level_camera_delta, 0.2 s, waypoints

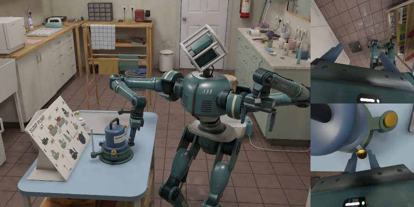R -126 842 1534, -20 98 -2, -13 0 99, 33. L 424 605 1215, 0 100 0, -80 0 59, 110. Base. Camera 924, 0 39 92, 100 0 0

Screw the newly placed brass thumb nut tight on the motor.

R499500502500443500509 L500500500 B500500500
